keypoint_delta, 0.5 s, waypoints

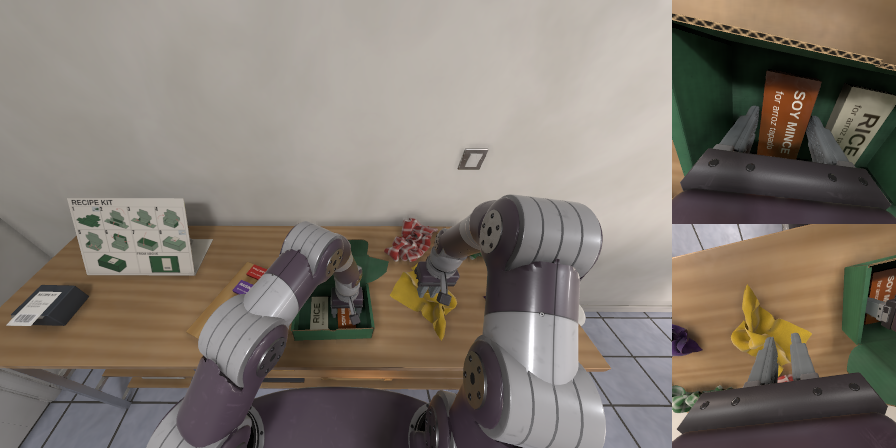R 263 634 377, 0 100 6, -100 0 0, 22. L 33 788 391, 0 100 0, -100 0 -3, 68. Base. Camera 1655, 0 69 72, 100 0 0

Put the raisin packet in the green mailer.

R500500500500500500500500500 L487405495497500506506499494 B500500500
